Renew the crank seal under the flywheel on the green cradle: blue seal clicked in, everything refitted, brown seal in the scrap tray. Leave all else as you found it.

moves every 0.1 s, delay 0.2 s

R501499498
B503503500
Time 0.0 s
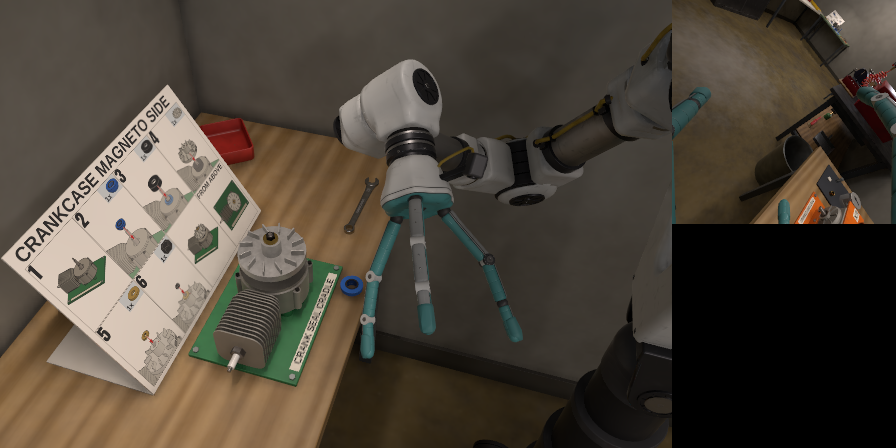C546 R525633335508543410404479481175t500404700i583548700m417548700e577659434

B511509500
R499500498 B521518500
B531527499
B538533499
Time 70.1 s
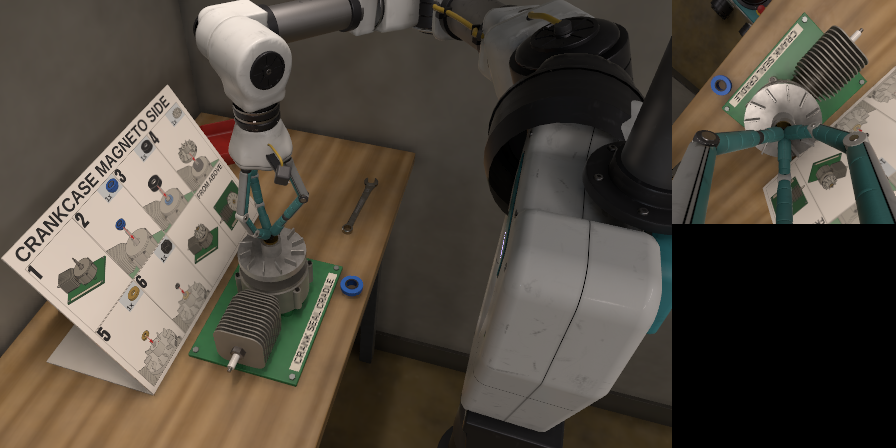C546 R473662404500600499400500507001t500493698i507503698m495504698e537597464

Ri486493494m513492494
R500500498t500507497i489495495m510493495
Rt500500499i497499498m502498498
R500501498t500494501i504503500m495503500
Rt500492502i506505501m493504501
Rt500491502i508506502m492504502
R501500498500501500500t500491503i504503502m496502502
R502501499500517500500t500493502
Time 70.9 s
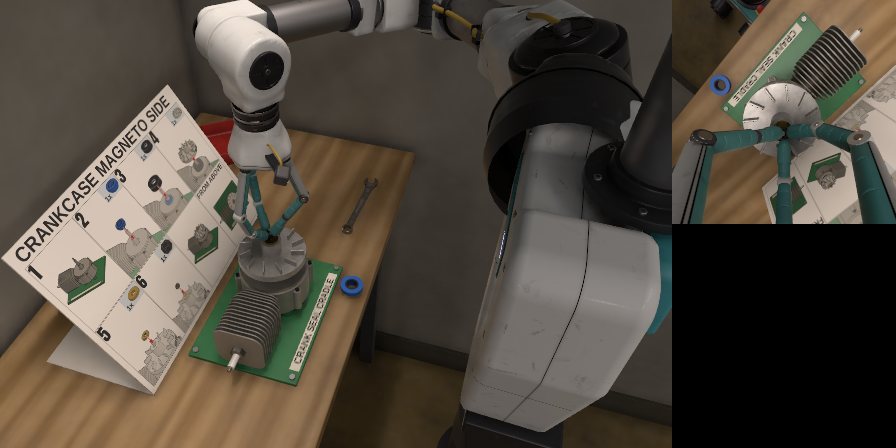C546 R472663404499600499400499507013t500489698i512507699m488507699e537597464

R501499499500541500500t500500501i499499500
R501499499500560500500t500502499
R501499498500569500500t500503499m500500499
R500499498500572500500
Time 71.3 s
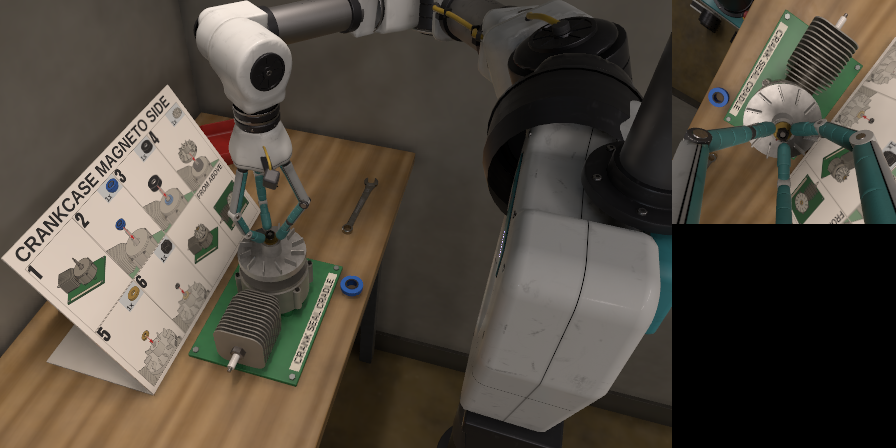C546 R472663404499600499410500543018t500484700i513507700m487507700e537598464

R500498498500573500500
R500499498500574500500
R500499498500574500500
R501499498501573500500e502501501
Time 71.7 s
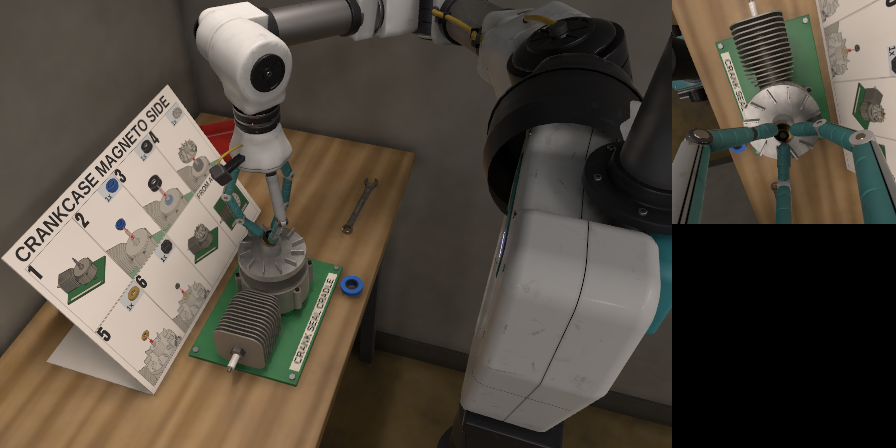C546 R472663404499600500474500597017t500485699i513507700m487507699e537600463

R501499498501573500500
R501498499501573500500
R500499499500573500500
R500499499500573500500
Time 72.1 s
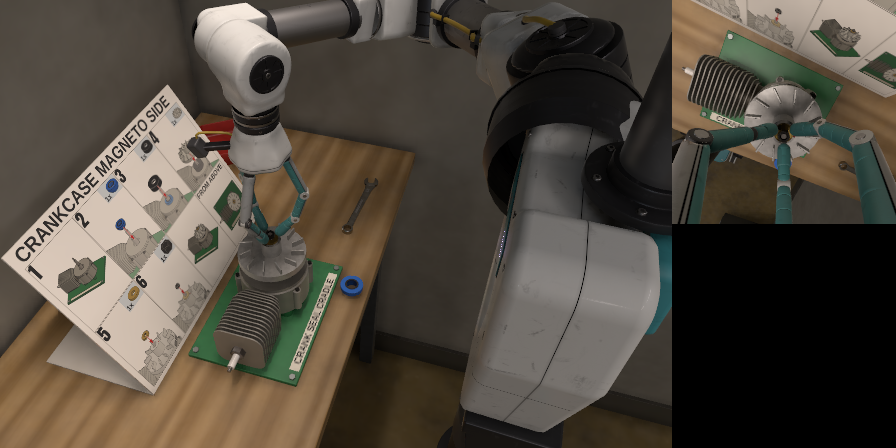C546 R472663404500600501557499582017t500485699i513507700m487507699e536601463

R500499499500573500500
R500499498500574500500
R501499498500574500500
R501499498501573500500
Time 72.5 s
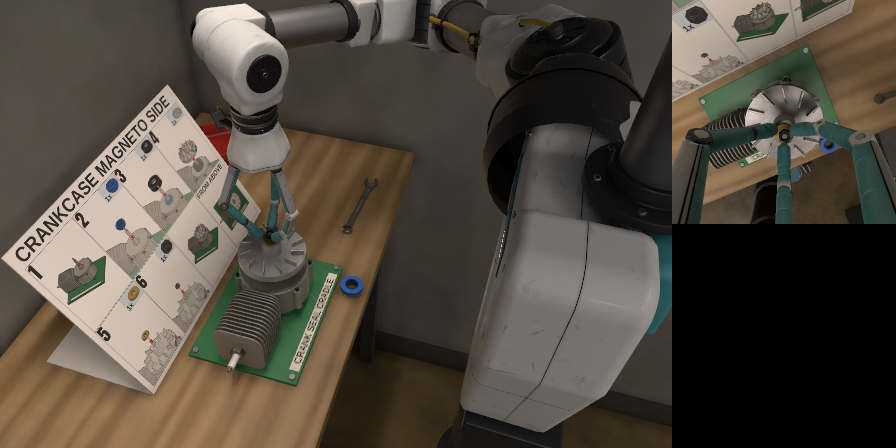C546 R472663404501600500600499509017t500485699i513507700m487507699e536603462

R501499499501573500500
R500499499500573500500e505503500
R500499499500573500500
R501499499500573500500
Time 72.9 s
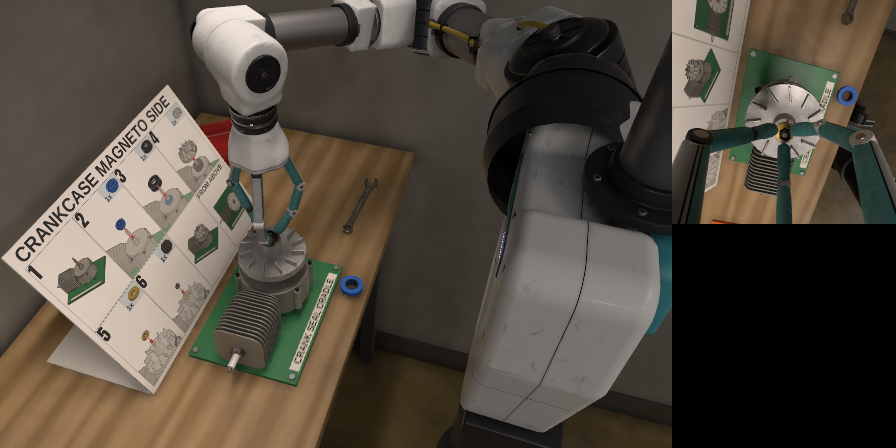C546 R472663404501600500571500429017t500485699i513507700m487507699e536605462

R501499498500573500500i499499500
R501498498500574500500t500505500i495497500m504498500
R501499498500573500500e505502500
R501499499500556500500i499500499
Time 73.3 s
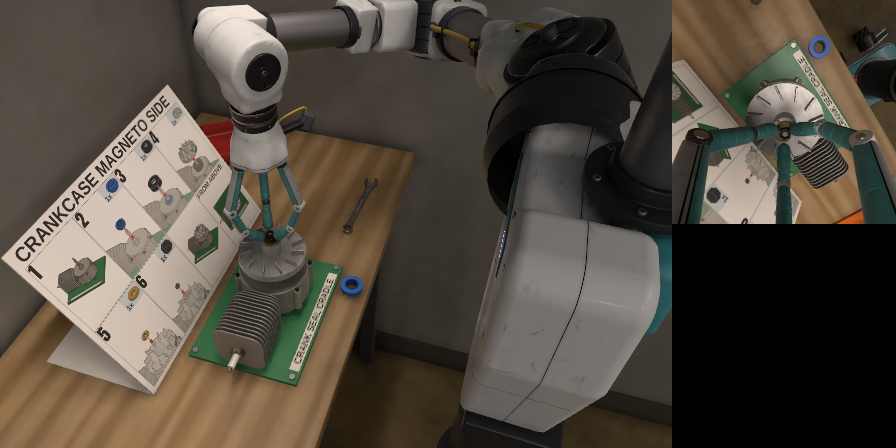C546 R472663404501600499480499402013t500488699i511506700m489507699e537607461

R500499499500532500500t500499500i500501499m504498500
hold
Rm504498500
R501499498500484500500t500504499i496498499m502498499
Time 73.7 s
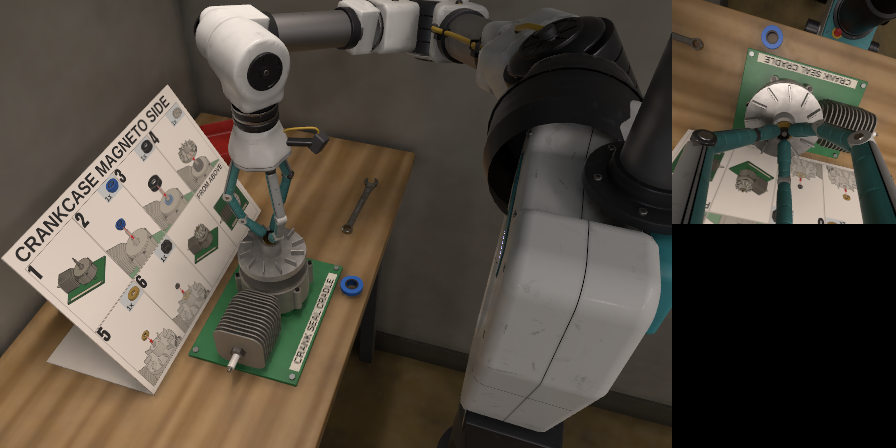C546 R472663404500600499445499417011t500487700i511506699m492505699e537608461

R501499498500459500500t500508498i493496497m506496497
R501499498500439500500
R500499498500430500500t500507498i494495498m509496497
R500500498500428500500t500505498i495496498m506497498
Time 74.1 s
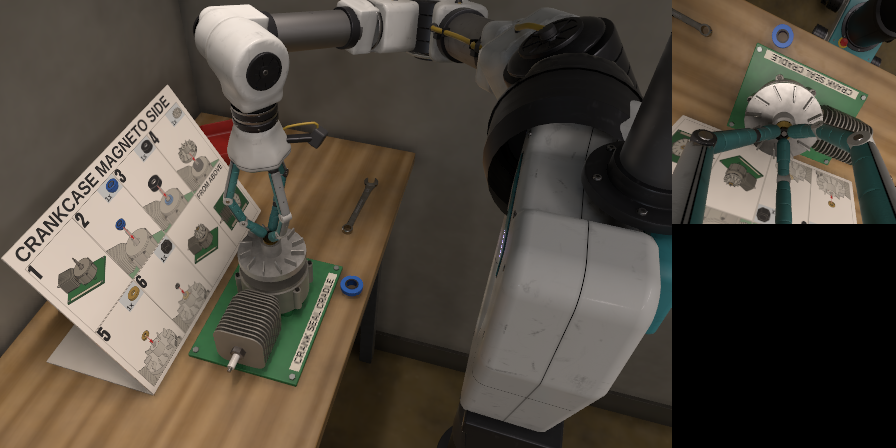C546 R472663404501600499489499401003t500493698i508505698m494503698e537607461

R501501499501427500500t500504498i493495497m507497497
R501501499501427500500t500505498i491495497m508496497
R501501499501426500500t500506498i490494496m510495496
R500501500500426500500t500507497i489493495m512494495
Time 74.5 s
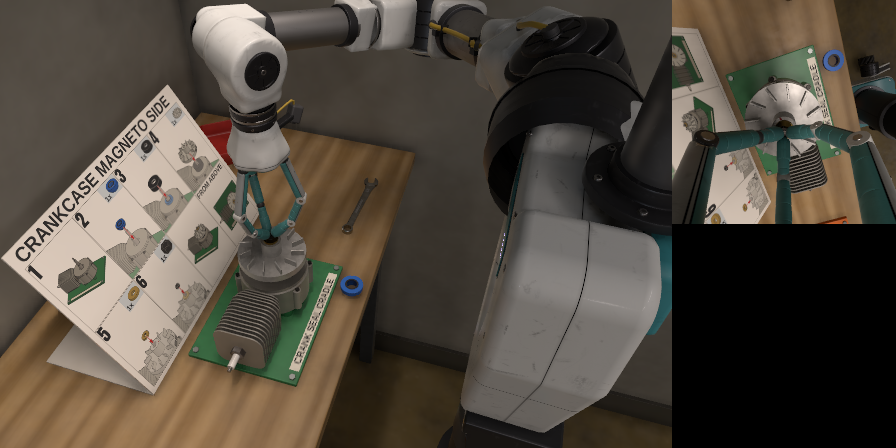C546 R472663403501600500560499420003t500493698i508505698m494503698e536605462

R500501500500426500500t500508497i488492495m513493495
R500501500500427500500
R500501500500427501500
R500501500500427501500e507490504
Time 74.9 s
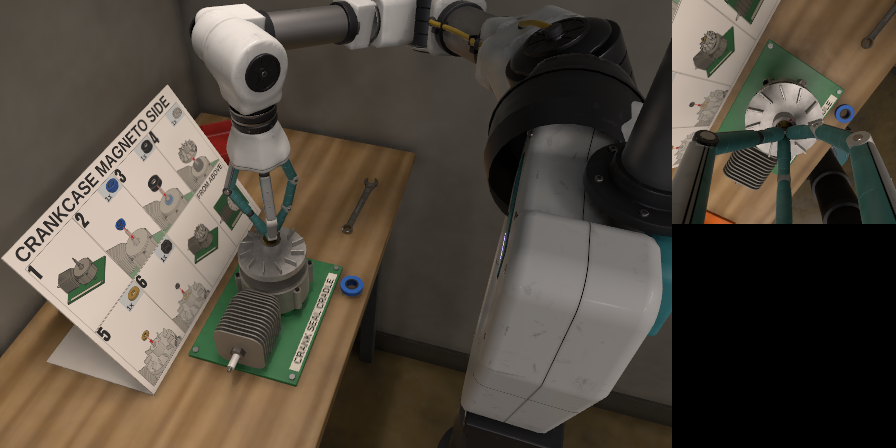C546 R473662403501600501600499506002t500494697i508505698m494504698e536604462

R499501500500427501500
R499501500500426501500
R499501499500426500500
R499501499500426500500
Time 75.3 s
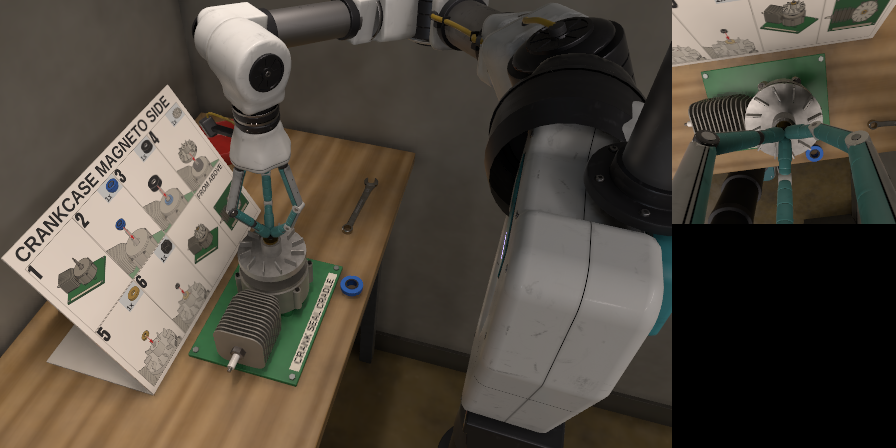C546 R473662404500600501568500573001t500494697i507503698m495504698e537601463

R499501499500427501500
R499501499500427501500
R499501499500427501500
R499501498500426500500
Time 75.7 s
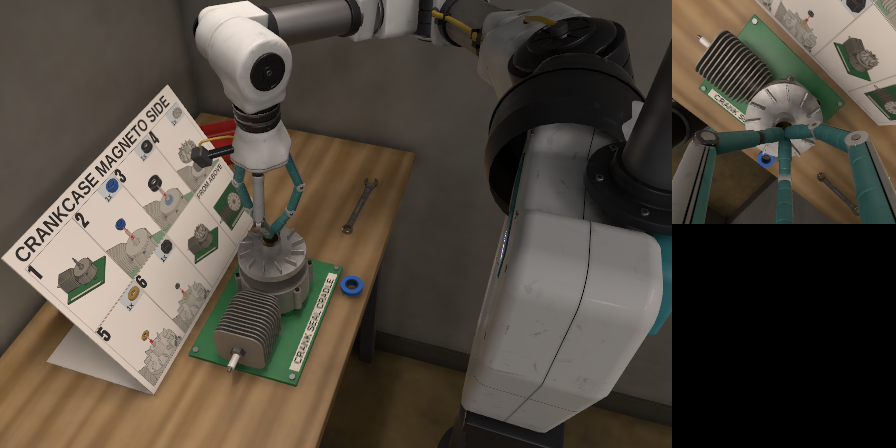C546 R473662404499600500487500599001t500494697i507503698m495504698e537599463

R499501498500426500500
R499501498500427500500
R499501498500428501500e505493502
R499501498500444500500
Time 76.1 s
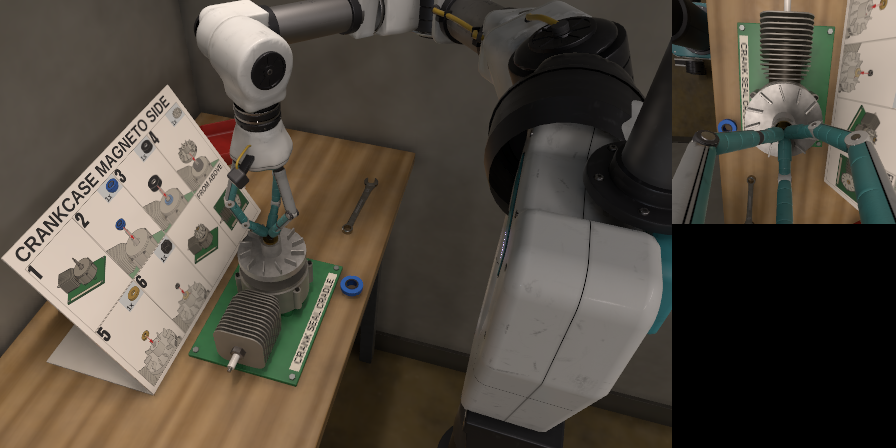C546 R473662404499600500416500554001t500494697i507503698m495504698e537598464

R499501498500467500500
hold
R500501498
hold
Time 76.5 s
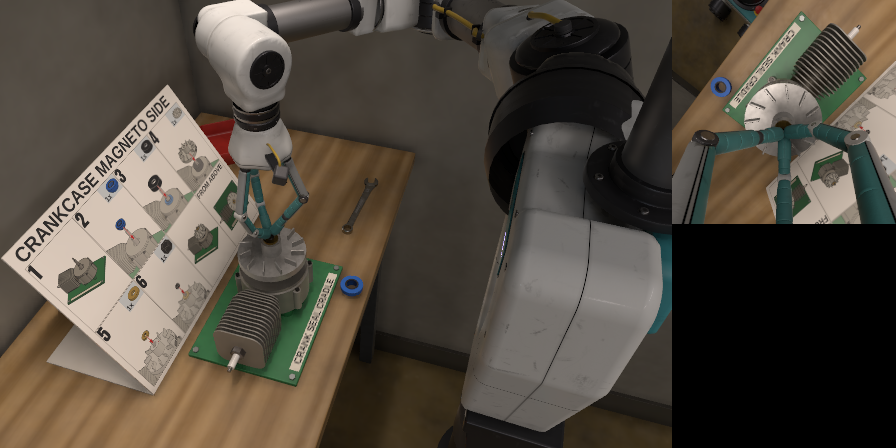C546 R472662404500600499400500507001t500493697i507502698m495503698e537597464

hold
R500499499
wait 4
R500500498t500504498i492498497m507495496
R500501498t500498501i500502500m499500500
